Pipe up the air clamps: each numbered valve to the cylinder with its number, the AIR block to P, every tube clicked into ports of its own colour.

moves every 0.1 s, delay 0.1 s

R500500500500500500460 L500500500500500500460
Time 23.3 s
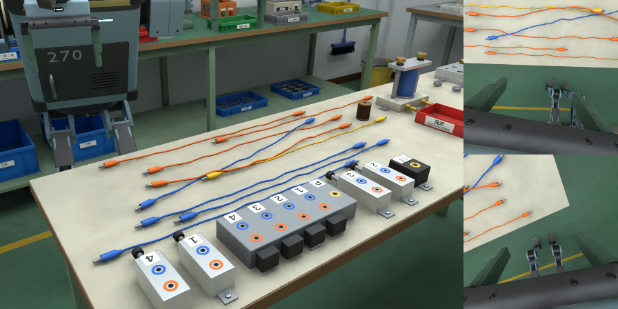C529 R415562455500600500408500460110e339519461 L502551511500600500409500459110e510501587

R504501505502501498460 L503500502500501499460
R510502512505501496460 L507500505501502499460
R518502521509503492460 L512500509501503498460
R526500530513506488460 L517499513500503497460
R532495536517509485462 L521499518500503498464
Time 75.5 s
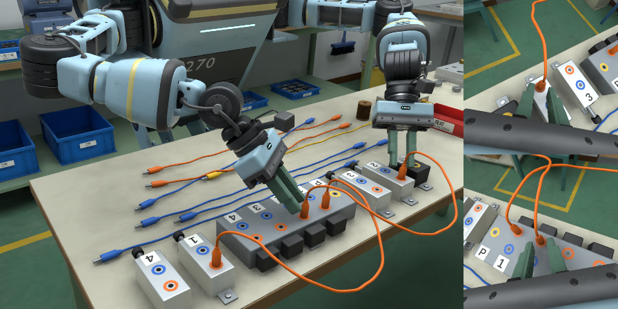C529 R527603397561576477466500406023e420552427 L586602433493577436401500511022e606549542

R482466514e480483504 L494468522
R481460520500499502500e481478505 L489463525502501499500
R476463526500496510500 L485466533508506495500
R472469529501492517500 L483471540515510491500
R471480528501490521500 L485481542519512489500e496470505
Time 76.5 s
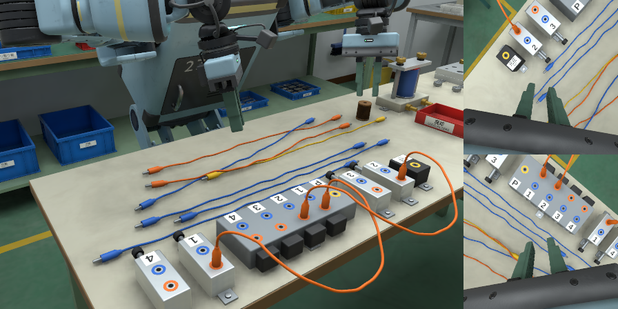C529 R500578421519597488493489401023e412532431 L574577470504597477411514544022e607526552

R473494521500489524500e516486501 L491493539521515487500
R474493521501489524500e516484502 L491492538521514487500
R473494521501489525500 L491493538521513487500
R473495519500489525500 L492494538521513487500
R474499518500490525500e519483504 L493499536521513486500e485487486
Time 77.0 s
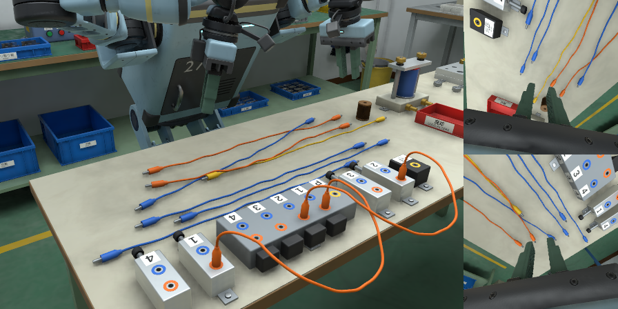C529 R485574432476596487518491402023e420524432 L568573492526596511430511570022e601517548

R476506516500491525500e522482505 L495506533521512485500e483490481
R479521512498493525500e530486505 L497520528520509484500e481498474
R484536508496495525500e539492504 L500535520518506483500e475500467
R488547503495498522500e545504501 L503547513515503484500e474510462
R493552499495500516500e541519497 L505551506511501487500e480524463
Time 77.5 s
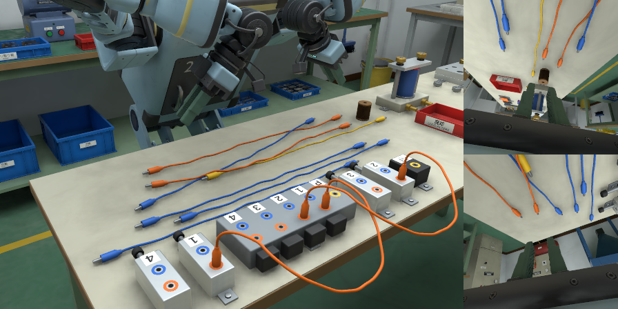C529 R473585439437574477533500406023e435517434 L567584506556575536445501583022e591513535

R495551498497500510500e530529494 L505551504506500491500
R496544499499500505500e520527495 L504544503502500495500
R497533500 L502532502
R499522500 L501521501
R499510499 L500510500
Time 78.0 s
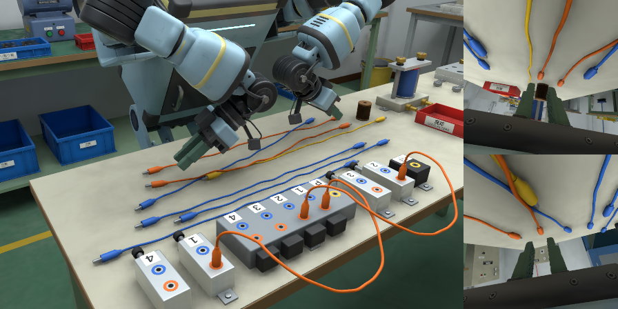C529 R471608438427564475533500406023e450529432 L569606508564564542445500583022e585527521

L500504500
R500500500
hold
R500500500 L500500501
R495502498 L504501503501500500500
R488504496 L509504506
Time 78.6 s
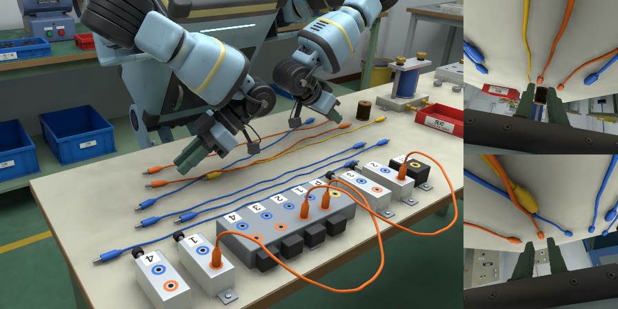C529 R470610438428564475533500406023e450530432 L569608508564564542445500584022e585528521

R481506494 L516507509
R477508493 L520508512500499501500
R481510494499500500500 L516510510
R487512496 L510511507
R493512497 L506511504
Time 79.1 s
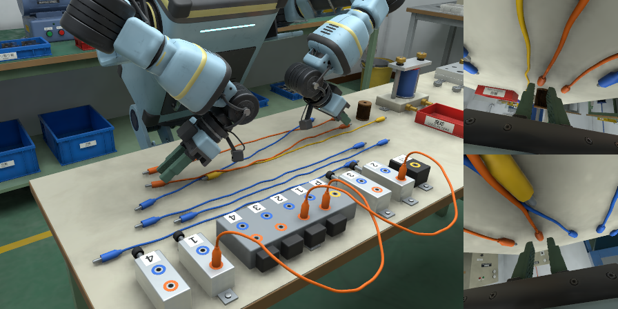C529 R461613435428564474533500406023e442532430 L577612513563565543444499583022e591530526

R497510499 L503510502
R499505500
R500502500
hold
R500502500500500500478 L500502500500500500478
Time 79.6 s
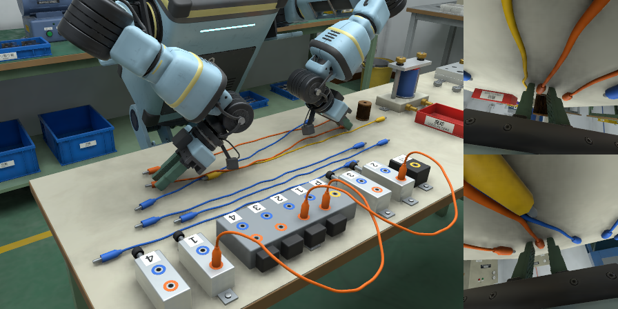C529 R459617434428564474533499406022e441534429 L578616514563564543444500583022e592532526

hold
hold
hold
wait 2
R501494499 L499494500
R502484499500500499500e497485503 L498483499
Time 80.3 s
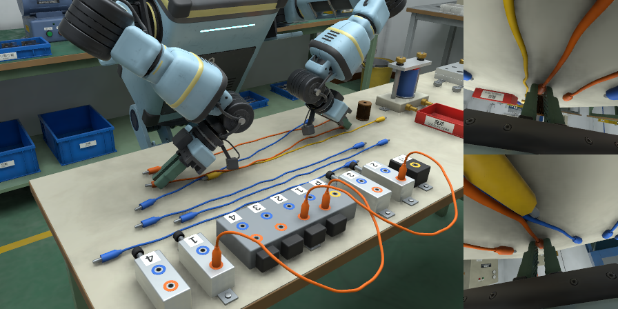C529 R459617435427564474533500406012e441534429 L578616514564564542444500583012e592532526

R504466501500501497500 L495465495498498502500e498474509
R507454503500502494500 L492454492495497503500
R511456502500504487500 L486456483489494507500
R514465499500507480500 L482466476483491511500
R516472497500508475500 L481473471479490513500
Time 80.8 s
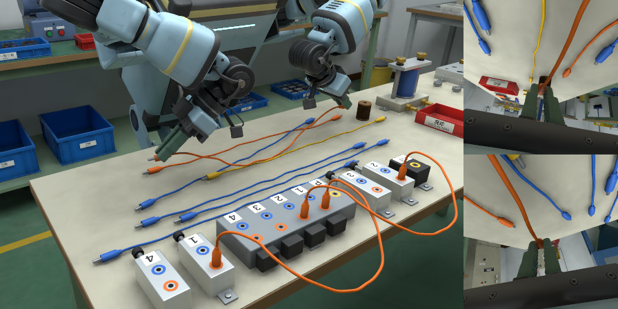C529 R462599435434572477530496405012e433522432 L574598510558572539440504580012e593520533

R517476497500508475500 L480477471478489514500
R517478497500508475500e462504504 L480478471479489514500e507490518
R517478496500509475500e462509504 L481478470479489514500e507491517
R516478496500509475500e465511505 L481477470478490514500e507494516
R518476496500509474500e468516504 L481477470478490514500
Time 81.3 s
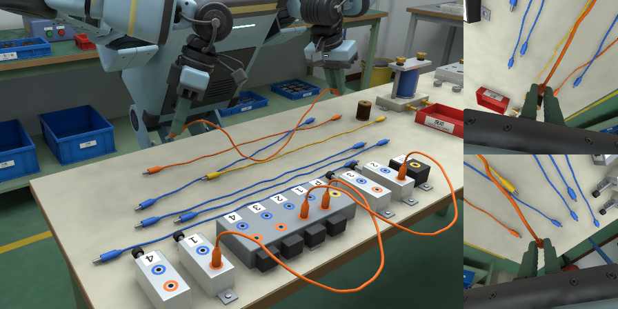C529 R471586434472595484510487401012e411521434 L564584494531594514423516562012e596514542

R518476497500508475500e471520503 L481476470478490514500
R517476496500508475500e474517505 L481476470479490514500
R517476495500509475500 L482475470479489514500e510511507
R517476494499508475500 L483476469479489513500e510514504
R520477491499508475500 L486478466478490514500e506510503
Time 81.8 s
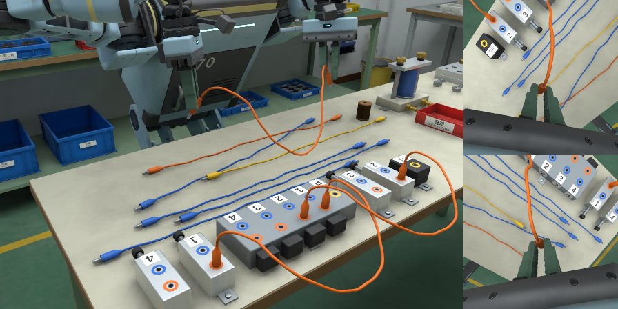C529 R481572431517598486486488402012e396529437 L554570477506597477409515538012e600514549

R523480486500508475500 L488481461478490514500e504507501
R529491475500508476500 L497491452480491513500e503513494
R535502464500507479500 L507503445482492511500e502518488
R536516457500505486500 L518517444488494507500
R535527454500502492500 L525527447493497504500
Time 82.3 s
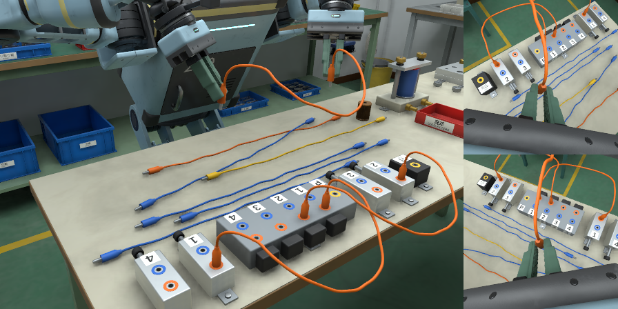C529 R496565420555581480468498405012e390534438 L551564453492581442401502517012e602521547

R534534453e531509484 L530535450
R532537454e534507485 L531538453
R528538458499501500500 L529539458499500499500
R524540464e519508494 L525540465e489525478
R516539477 L516539477
